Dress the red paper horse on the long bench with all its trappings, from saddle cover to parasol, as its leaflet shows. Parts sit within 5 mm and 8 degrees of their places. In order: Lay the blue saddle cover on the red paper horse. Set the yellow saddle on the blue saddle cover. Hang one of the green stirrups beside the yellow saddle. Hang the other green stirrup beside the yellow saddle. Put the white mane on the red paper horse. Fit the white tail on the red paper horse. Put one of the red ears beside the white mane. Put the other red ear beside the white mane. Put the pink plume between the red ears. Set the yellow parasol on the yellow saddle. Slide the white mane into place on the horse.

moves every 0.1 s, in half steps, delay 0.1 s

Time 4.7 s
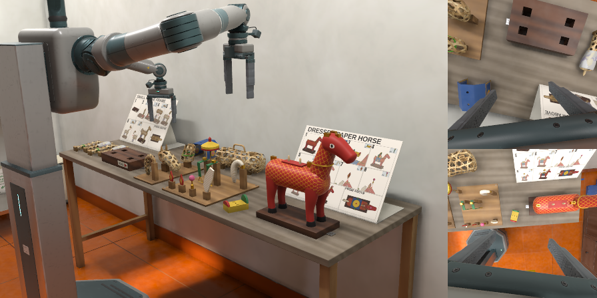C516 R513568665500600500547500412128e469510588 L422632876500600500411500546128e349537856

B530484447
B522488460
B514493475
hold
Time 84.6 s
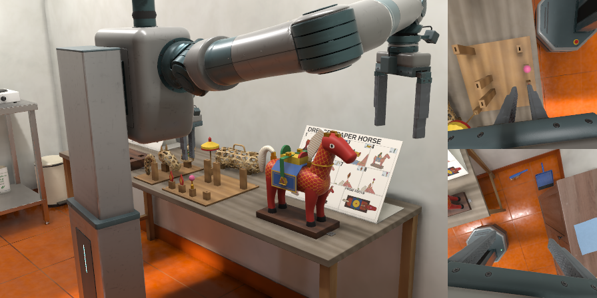C516 R599567525500600500533500406128e546511459 L452642731500600500428500431024e375535742

L407548564500500500497
L430536550
L456522530
L477510514
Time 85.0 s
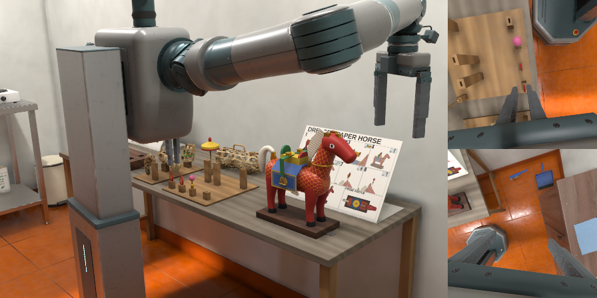C516 R599567525500600500533500406128e546512459 L437650742501600499428500431021e365535737

L491502504
hold
L498498500
hold
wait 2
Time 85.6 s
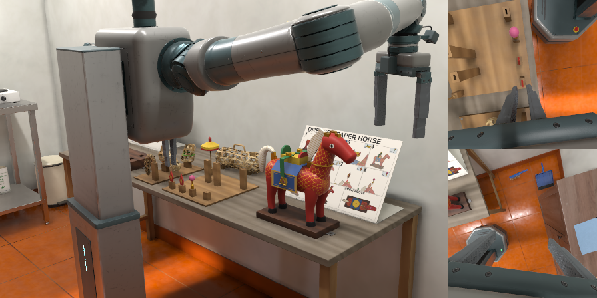C516 R599567525500600500533500406128e546512459 L435650743500600500428500431021e365535737

hold
L500498498
hold
L500498498
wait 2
L498508498
L498518498
L498534498
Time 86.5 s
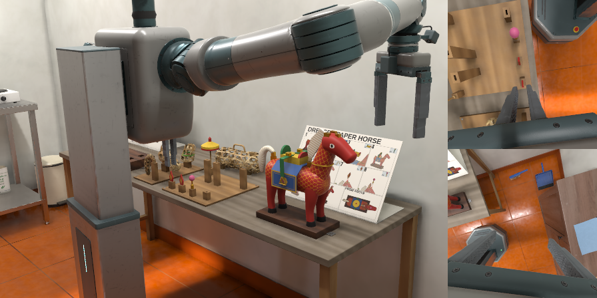C516 R599567525500600500533500406128e546512459 L435651743500600500428500431021e365536737

L498546500502500500500
L498554500
L498556500
L498546500500500500500
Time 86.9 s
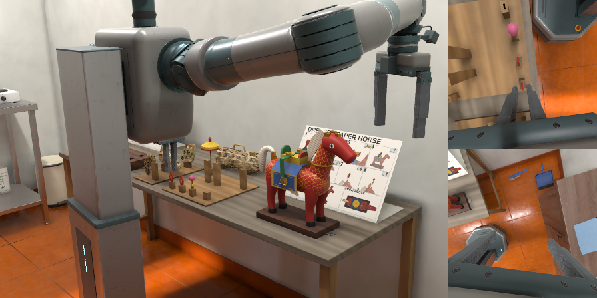C516 R599567525500600500533500406128e546512459 L435659742500600500428500431021e370538740

L498534500
L498518498
L498508498
hold
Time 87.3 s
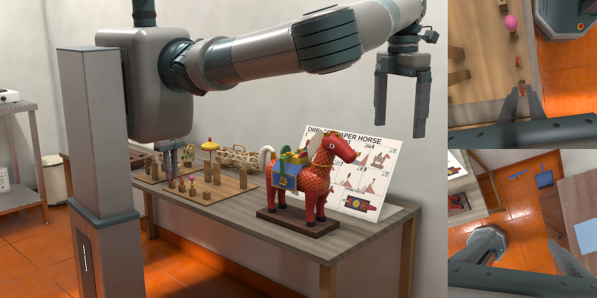C516 R599567525500600500533500406128e546512459 L435665743500600500428500431021e373540741

L498500500500500500478
hold
hold
hold
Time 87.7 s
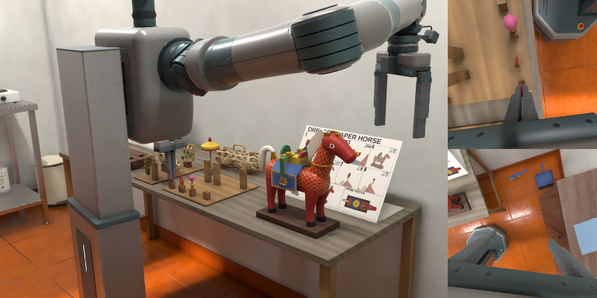C516 R599567525500600500533500406128e546512459 L435665742500600500428500431004e373540741

hold
hold
L500484500
L500464498
L508430491
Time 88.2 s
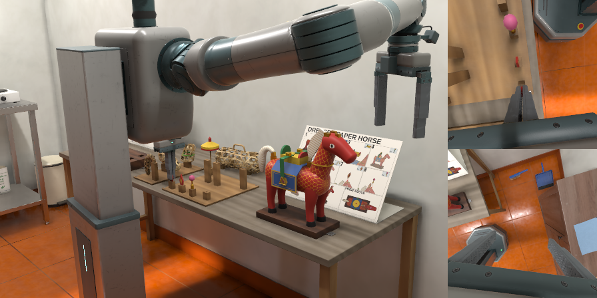C516 R599567525500600500533500406128e546512459 L435665743500600500428500431004e373540741

L517404483
L539392467
L558396454
L576410441
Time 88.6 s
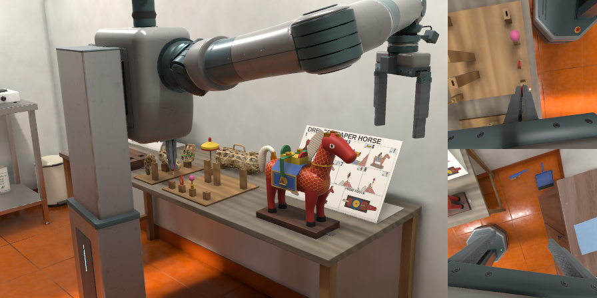C516 R599567525500600500533500406128e546512459 L438651740500600500428500431004e367536738

L586424431
L593434426e585492534
L594438422e601490535
L596440422e607488534
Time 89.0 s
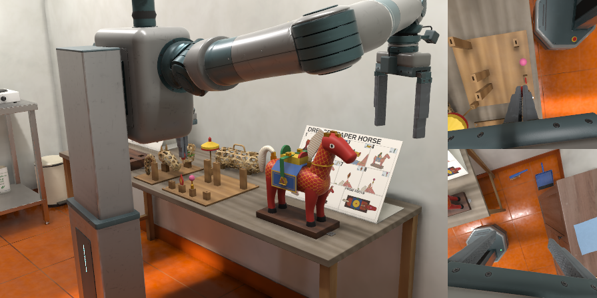C516 R599567525500600500533500406128e546511459 L455635728500600500428500431004e380535744

L596442422e614486532
L596442422e621484527
L596442422e630482520
L596442422e634476515
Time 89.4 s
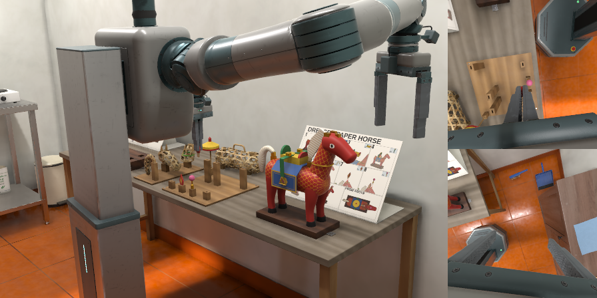C516 R599567525500600500533500406128e546511459 L470627717500600500428500431004e395533748

L596442422
L596440422
L594442422
L594442422
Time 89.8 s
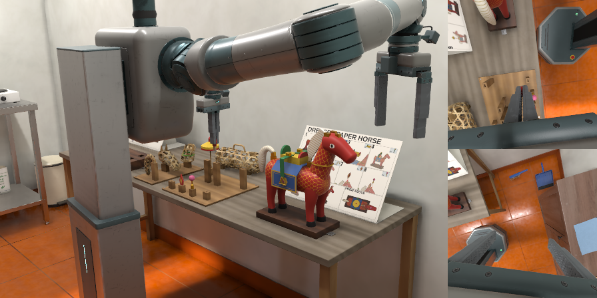C516 R599567525500600500533500406128e546511459 L487617704499600500428500431004e419529750

L596442424e633466474
Re504502503 L596442424e630462470
L594442424e628462459
L594442422e620464455
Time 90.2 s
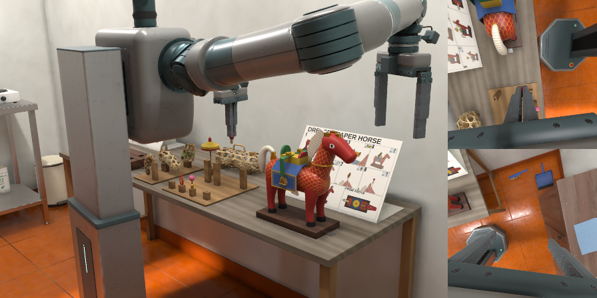C516 R599567525500600500533500406128e546511459 L506606689499600500428500431004e448522745

L594444422
L596446422
L598446423500500498500
L598448421
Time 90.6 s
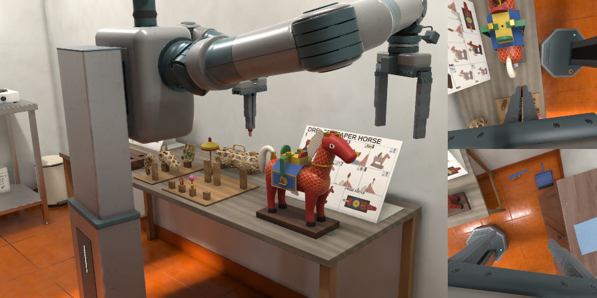C516 R599567525500600500533500406128e546511459 L523596676499600500428499431004e468516735

L598448421
L596450422e596468420
L596450422
L596450422
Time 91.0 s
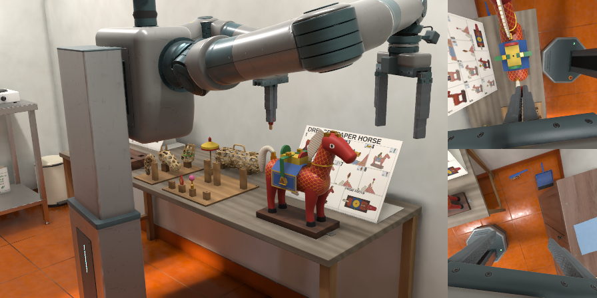C516 R599567525500600500533500406128e546511459 L538589664499600501428500431004e481512726

L598452421
L601460419
L601468417
L601476417
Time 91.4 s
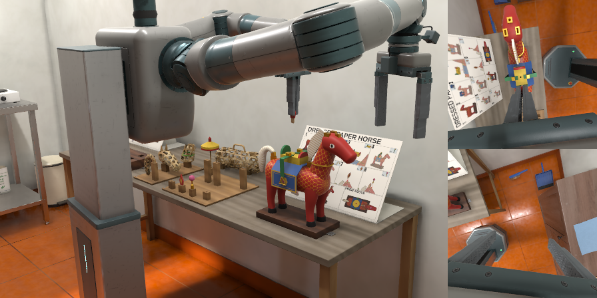C516 R599567525500600500533500406128e546510459 L556581651499600500428500431004e496508710

L603482418
L600492421
L591504428
L565520449
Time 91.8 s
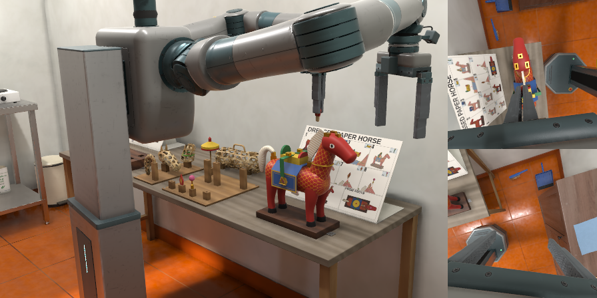C516 R599567525500600500533500406128e546510459 L574578637499600500428499431004e509508691

L536530472
L512526490
L502512500
L498502502
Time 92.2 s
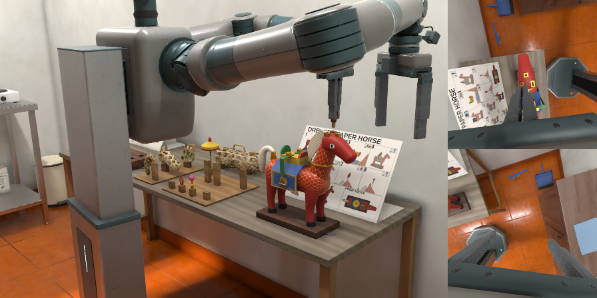C516 R599567525500600500533500406128e546511459 L583582630500600501428500431004e514512680

hold
hold
hold
hold
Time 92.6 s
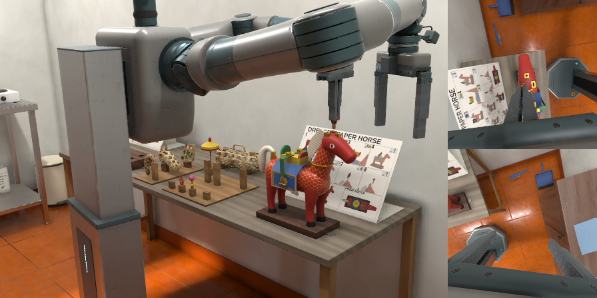C516 R599567525500600500533500406128e546510459 L583582630500600500428500431004e514512680

L493498503
hold
L493496503
hold
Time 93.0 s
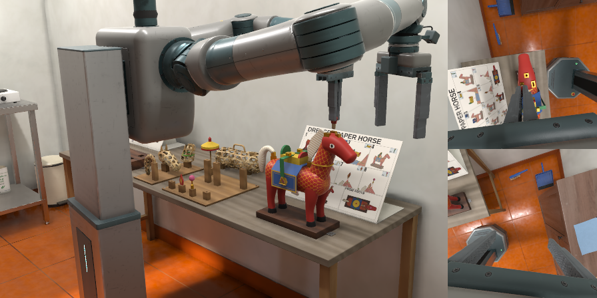C516 R599567525500600500533500406128e546510459 L583583630500600500428500431004e514512681

hold
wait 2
L496500499
L498502500
L498506500
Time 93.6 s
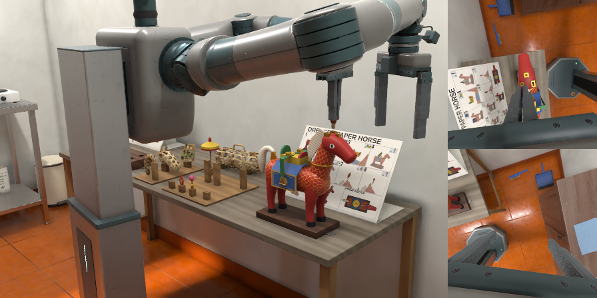C516 R599567525500600500533500406128e546510459 L583582630500600500428500431004e514512681

L498508502
L496510501
L496510501
L496510499
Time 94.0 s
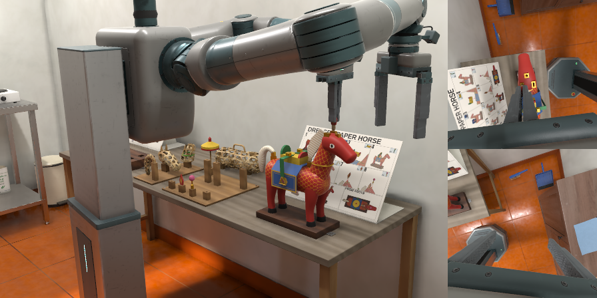C516 R599567525500600500533500406128e546510459 L583584630500600500428500431004e514513681

L496510499
L496510499
L496510501
L496510501
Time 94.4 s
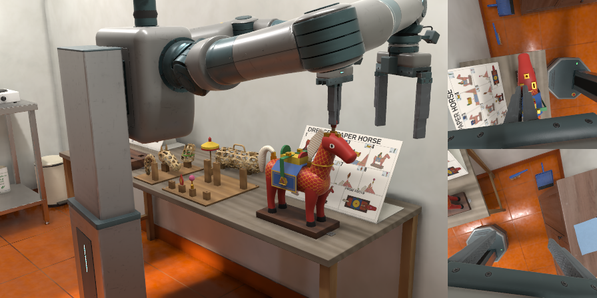C516 R599567525500600500533500406128e546510459 L583586630500600500428500431004e514515681

L496510501
L496510501
L496510501
hold
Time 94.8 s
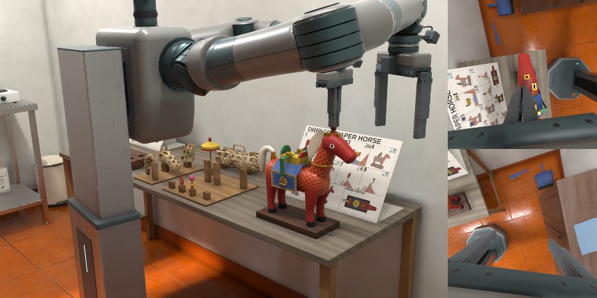C516 R599567525500600500533500406128e546510459 L583588630500600500428500431004e514516681

hold
hold
L496502501500500500512
hold
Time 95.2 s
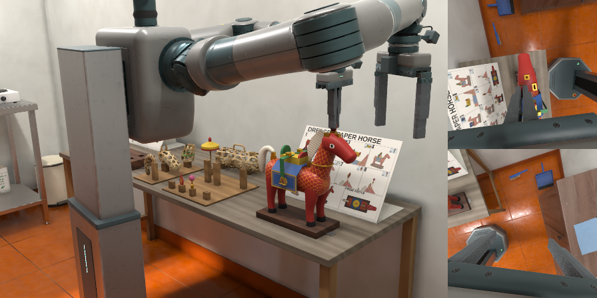C516 R599567525500600500533500406128e546511459 L583589630500600500428500431016e514516681

hold
hold
L496488499
L496472499
L489446506
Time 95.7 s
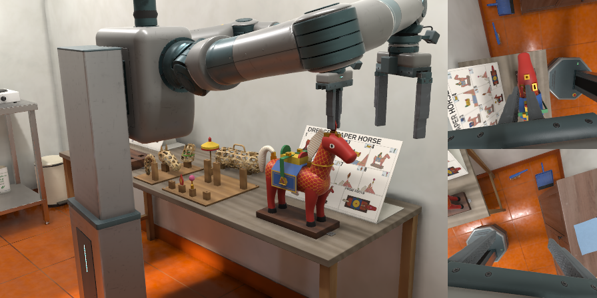C516 R599567525500600500533500406128e546510459 L583589630500600500428500431016e514516681

L477416516
L455418534
L426452555
L405496572
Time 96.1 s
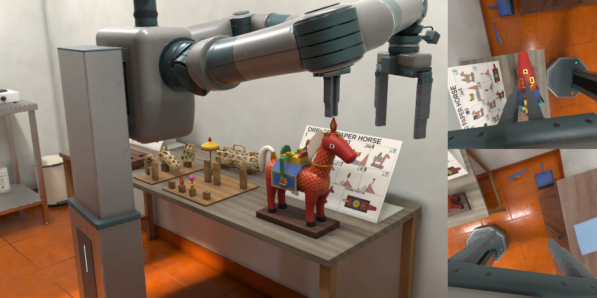C516 R599567525500600500533500406128e546510459 L579577633501600501428501431016e510508688

L396528578
L394544578e435514606
L394554576e435520598
L394556576e432524593
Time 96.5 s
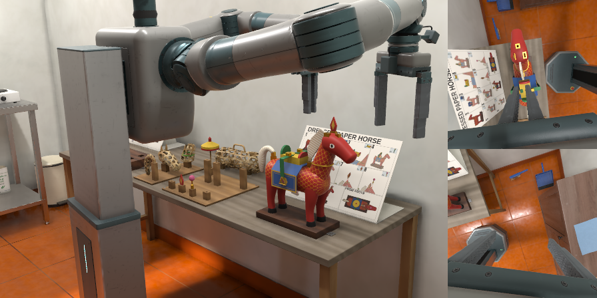C516 R599567525500600500533500406128e546510459 L562581646501600501428501431016e498509707

L394556576e428530590
L394556578e423530587
L396556578
L394556576500500502503
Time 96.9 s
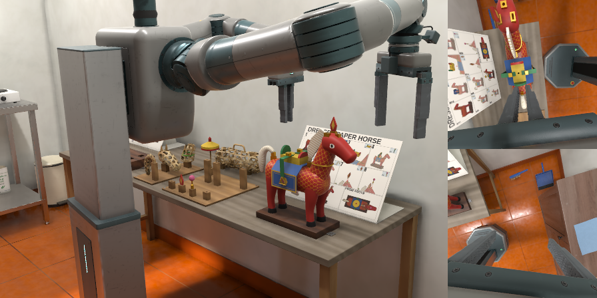C516 R599567525500600500533500406128e546510459 L546589657501600501428501431016e488512719

L396554576
L396554574500500502500
L396554576
L396556576e397534560
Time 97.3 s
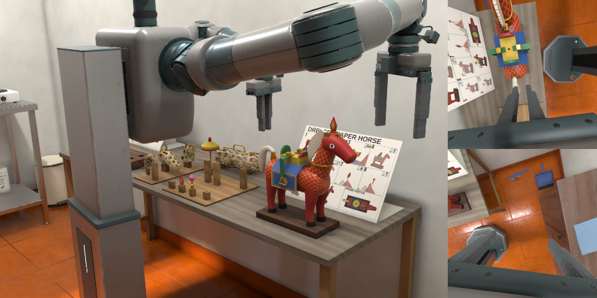C516 R599567525500600500533500406128e546511459 L529599670501600500428501431019e472518733

L396556576e392532555
L396558574e389534548
Re506506503 L396560574e386536546
L399562573e381538539
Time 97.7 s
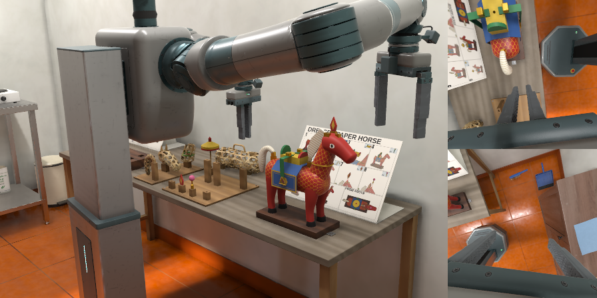C516 R599567525500600500533500406128e546511459 L509611685500600500428500431019e448526745

L400562575e380532532
L398564574
L400562575
L399562573500500502503
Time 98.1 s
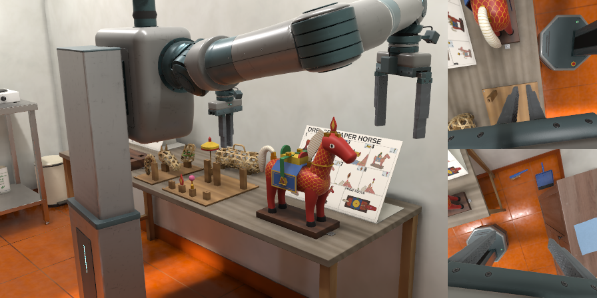C516 R599567525500600500533500406128e546511459 L494620696500600500428500431019e432530749

L399562573
L399562573e374522497
L398564574e376518491
L400562575e381512486
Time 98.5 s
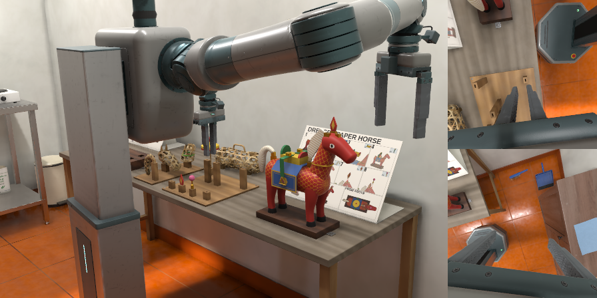C516 R599567525500600500533500406128e546510459 L475632710499600499428499431022e404536749

L400564575e390510481
L401562573e392506478
L403560571e405504476
L413552561
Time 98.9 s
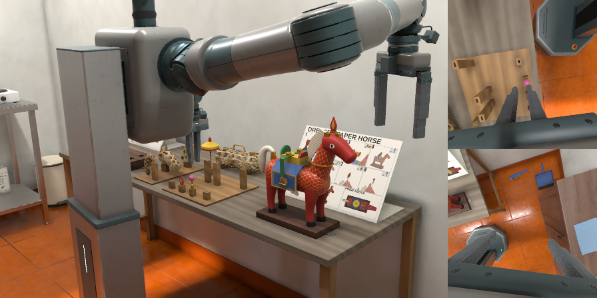C516 R599567525500600500533500406128e546511459 L458644722499600499428499431022e385537745

L434540547
L458524531
L479512514
hold
